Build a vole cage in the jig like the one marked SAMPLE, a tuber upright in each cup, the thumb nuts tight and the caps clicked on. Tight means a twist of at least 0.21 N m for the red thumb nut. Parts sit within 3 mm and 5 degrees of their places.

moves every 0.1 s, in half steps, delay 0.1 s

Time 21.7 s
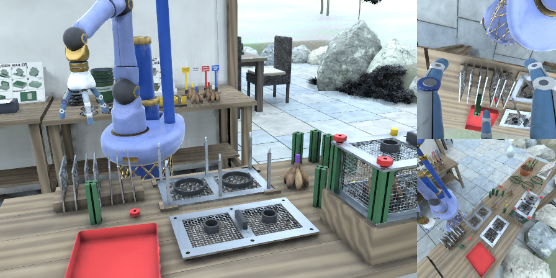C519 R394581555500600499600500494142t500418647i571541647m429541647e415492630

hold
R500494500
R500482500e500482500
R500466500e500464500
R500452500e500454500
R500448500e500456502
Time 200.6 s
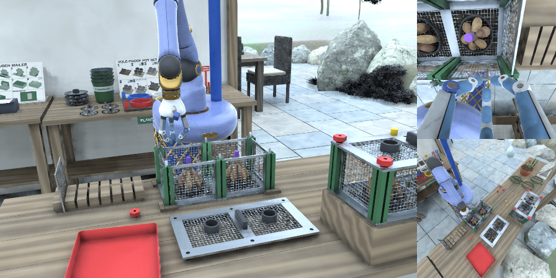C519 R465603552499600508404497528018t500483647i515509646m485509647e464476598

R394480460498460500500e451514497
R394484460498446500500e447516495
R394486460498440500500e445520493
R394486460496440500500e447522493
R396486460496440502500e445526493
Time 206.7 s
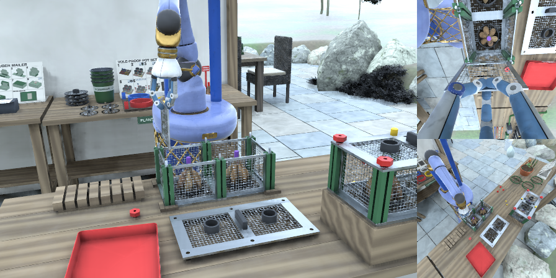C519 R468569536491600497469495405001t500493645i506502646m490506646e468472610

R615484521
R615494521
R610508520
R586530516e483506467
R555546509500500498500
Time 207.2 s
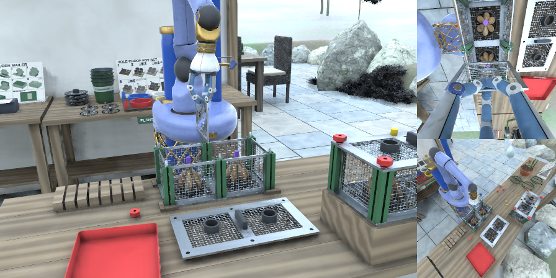C519 R497568542491600498470495405001t500493645i506502646m490506646e476471613

R526550503
R510544501
R502528500
hold
hold
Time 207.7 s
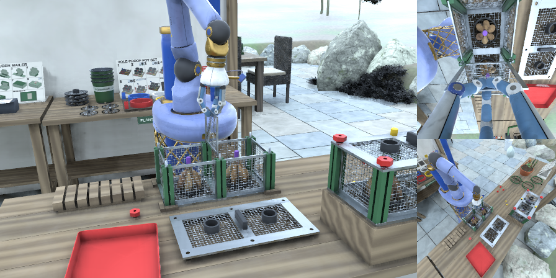C519 R502578542491600498469495405001t500493645i506502646m490506646e471474603

hold
hold
R500502498
R500506498502498498500
hold
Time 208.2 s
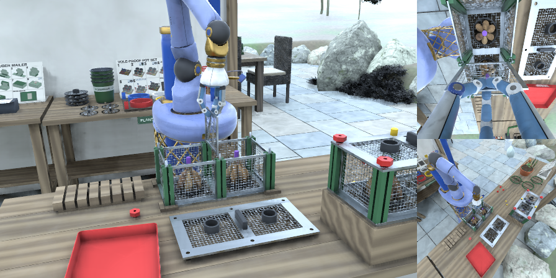C519 R502579542492600498470495405001t500493645i506502646m490506646e471474603

hold
hold
hold
hold
R502500500502502500500
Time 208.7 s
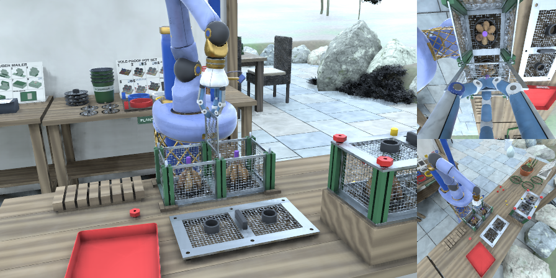C519 R502579542492600498470496405001t500493645i506502646m490506646e470474602

hold
hold
hold
hold
hold
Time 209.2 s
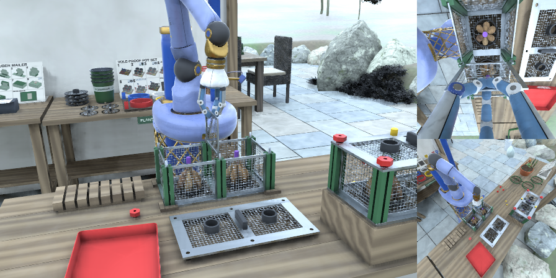C519 R502579542493600499469497405001t500493645i506502646m490506646e470474601

hold
R500504502500500498500
R498510502
R498512500500500498500
R500512500
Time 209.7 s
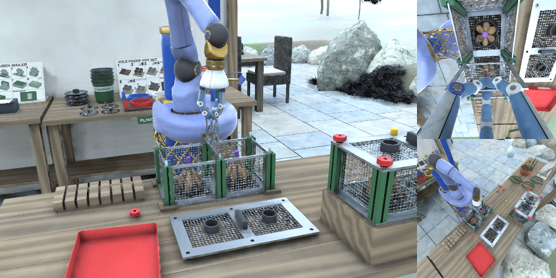C519 R502581542494600499469497405001t500493645i506502646m490506646e469474601

hold
R500502500
R500500500
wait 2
R500522500
R500548500
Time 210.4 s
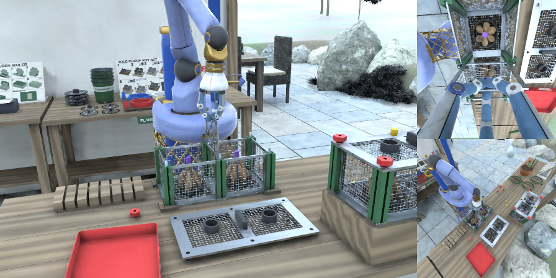C519 R502582542494600499469497405001t500493645i506502646m490506646e469475600

R500566500
R502572500e487526443
R502576500
R500576500
R500566500
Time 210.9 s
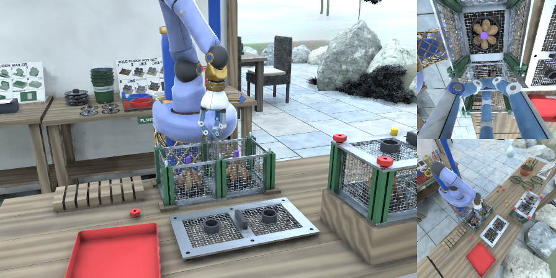C519 R502599542494600500469498405001t500493645i506502646m490506646e466481587

R500550500
R500540500
R500530500
R500516500
hold
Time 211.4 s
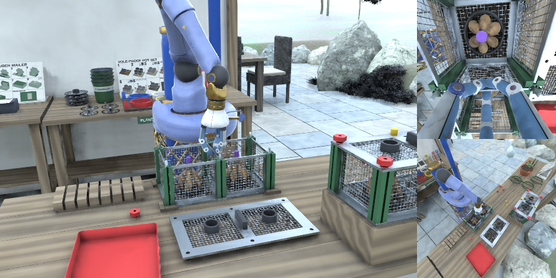C519 R502612542494600500469498405001t500493645i506502646m490506646e468487577

hold
R500502500t500504498i494497497m507496497
Rt500499500i499500500m500499500
Ri501500500m499500500
Rt500498500i501501500m499501500
Ri502501499m499501499
Rt500498500i502502500m498501500
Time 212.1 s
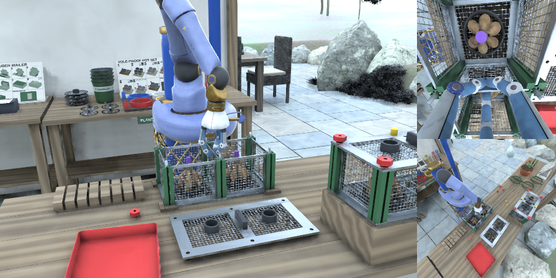C519 R503613542494600499469498405005t500491646i508503646m488507647e468487577

Rt500494500i507505500m495503499
Ri506505501m496502500
Rt500495501m498501500
Rm501500501
hold
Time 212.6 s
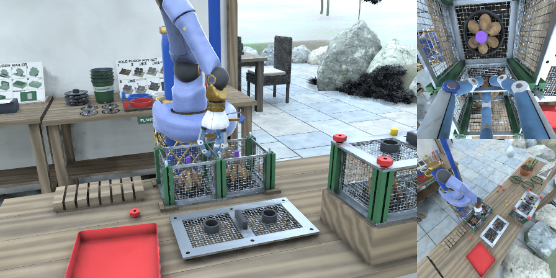C519 R503613542494600499469498405017t500484646i514507646m484509646e468487577

hold
hold
R500480502500504500500t500497500i502502500m498501500
R498460502500512500500t500492500i507505500m493504500
R498462502498528498500t500490500i509505500m492504500e495482529
R498476500498544496500
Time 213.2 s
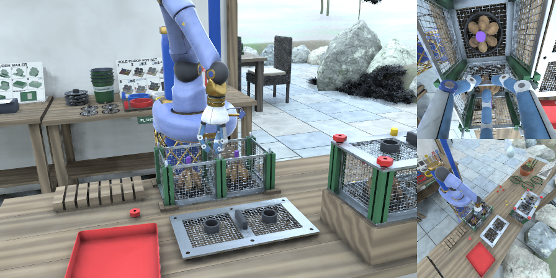C519 R502608543494600499463497407026t500478647i518510646m482511647e468485580

R498484498500554496500
R498484500500556498500
R498484502500554498500
R498486502498554496500
R496484500498556496500
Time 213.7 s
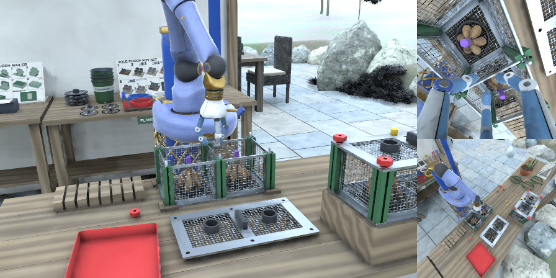C519 R502603543497600500425498434037t500473647i524513646m477513647e469481585

R496484500500554496500
R498486500500548498500
R498488500500540498500
R498492502500524498500
hold
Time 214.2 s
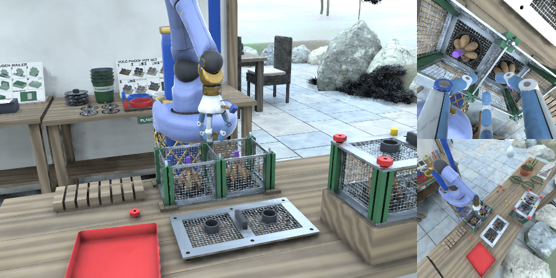C519 R501600543500600500404500472038t500473647i524513646m477513647e472478590

R500500500
hold
hold
hold
R504484484e494502499
R511470463e493506491
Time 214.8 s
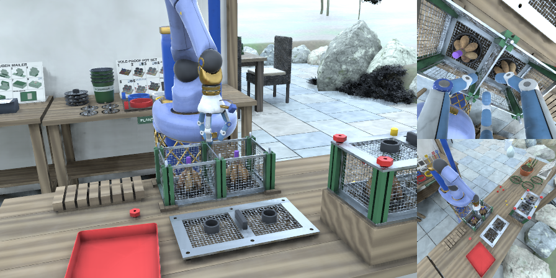C519 R501600543500600500404500473038t500473647i524513646m477513647e472478591

R518480434e494520462
R524498411e498536434
R527514401e503548421
R527524401e508554421
R527530403e513560422
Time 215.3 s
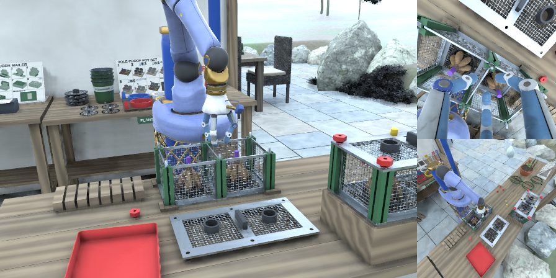C519 R506597525500600501404501473038t500473647i524513646m477513647e471485579

R527532403e517564426
R527534405496500502500e522568432
R527536407
R527540407
R525540407
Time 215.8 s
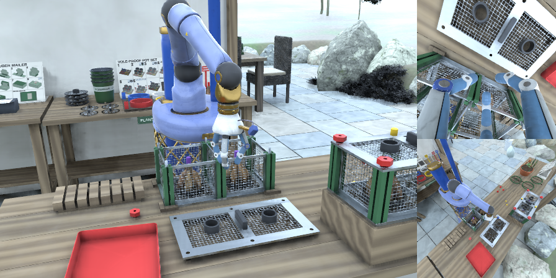C519 R513605500500600501404500474038t500473647i524513646m477513647e475503559

R525546409
R524548415
R520548434
R512542457
R506526479
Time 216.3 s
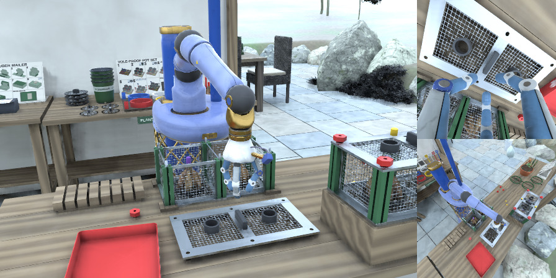C519 R519617478500600501404500474038t500473647i524513646m477513647e485527547

hold
R500500498
hold
hold
hold
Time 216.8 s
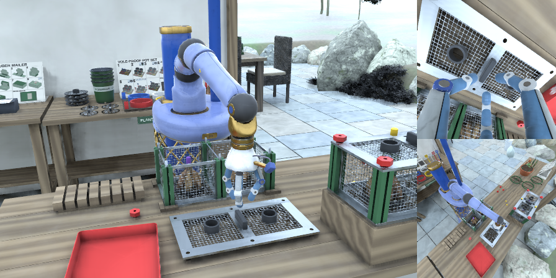C519 R520620476500600500404500474038t500473647i524513646m477513647e487531545

R496526496
R493552495
R493562495
R496552496
R498544498
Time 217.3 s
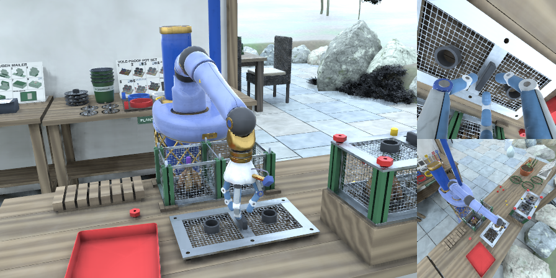C519 R519630475500600500404500474038t500473647i524513646m477513647e488537544

R500540500e497528494
R502526500
R500508500
hold
Rt500503500i498499500m503499500
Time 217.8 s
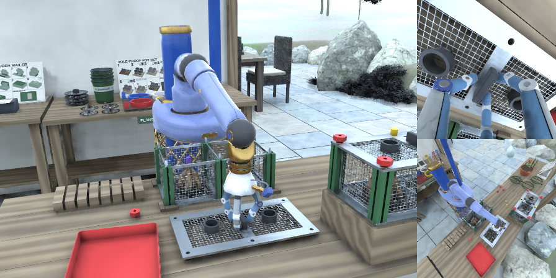C519 R519637475500600500404500474037t500473647i524513646m477513647e488543543

Rt500509500i493496500m508496500
Rt500512500i490495500m510495500
Rt500504499i496498499m505497498
Rt500512494i484491492m516491491
Rt500521488i475485483m526484482
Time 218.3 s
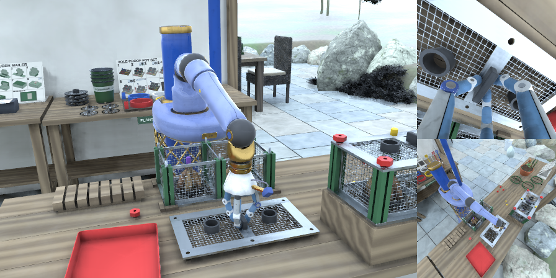C519 R519637475500600500404500474021t500481647i517510646m485510646e488543543

Rt500527484i470482477m530482477
Rt500528484i476483480
R500498500500500500500m521483481
Ri480484482m520483482
Rt500527484i480484483
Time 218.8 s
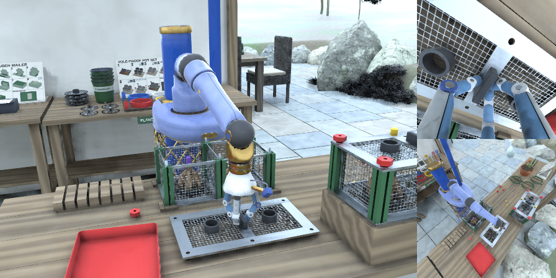C519 R519637475501600500404501474009t500481646i506508642m495508642e487543543

hold
Ri481484484m519484483
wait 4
Rt500526485
hold
hold
R500484500
R500470500
R500454500
R498448502t500524486i482486484m518485484
R500462502i483486485m517486485
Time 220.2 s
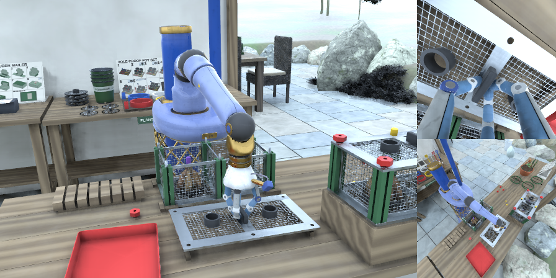C519 R519631475500600500404500474007t500483646i506507642m495507641e487539543

R500480500t500523487i483487486
Rm517486486
hold
Rt500522487m516486486
Ri484487486
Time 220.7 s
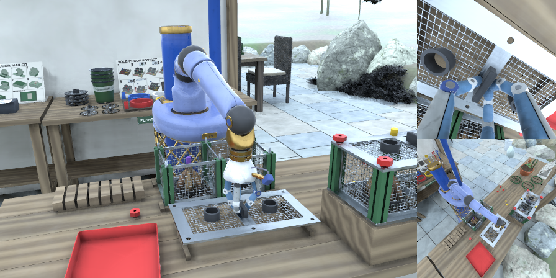C519 R519628475500600500404500474007t500483646i506507642m496507642e487537544

R498490500t500522488i484487487m516486487
R498466502
R499436506
R496410516500500498500
R493396529t500521488i485488488m515487487
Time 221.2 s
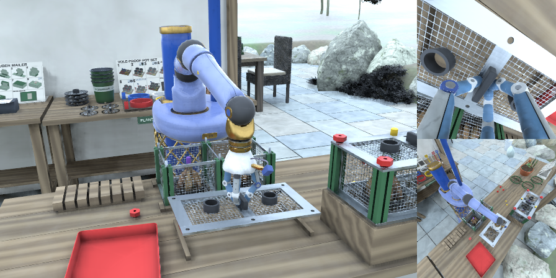C519 R519620475500600500404500474007t500483646i506507642m496507642e486532545

R486396546e463410534
R482406562t500521489m514487488e458408544
R475424579502500498500e457402556
R473440593i486488489e462404564
R470460603t500520489e462414568
